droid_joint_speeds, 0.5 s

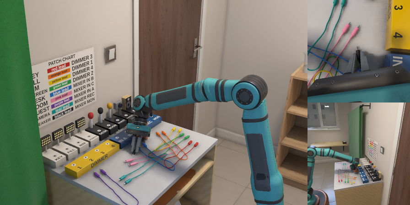R joints -25 11 104 34 79 62, 594 379 16, -38 43 -82, 75 66 0, 11. Camera -710 1126 949, 76 -50 -41, -54 -84 2

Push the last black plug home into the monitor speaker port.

[0.00, 0.00, 0.00, 0.00, 0.00, 0.00, 1.00]
